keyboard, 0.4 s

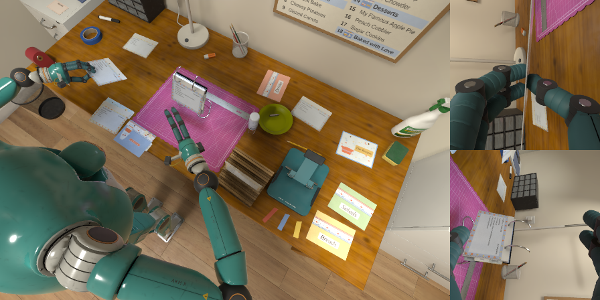R -178 664 331, -49 15 86, 3 -98 19, 120, tips 0 -69 145, 12 68 147, -12 68 146. L -585 760 645, 86 33 40, -24 94 -25, 0, tips 0 9 145, 12 -4 146, -12 -4 146. Base. Camera 948, -1 94 35, 100 1 0

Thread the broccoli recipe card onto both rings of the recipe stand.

L> d95 r54 w39 k7 e1 j2
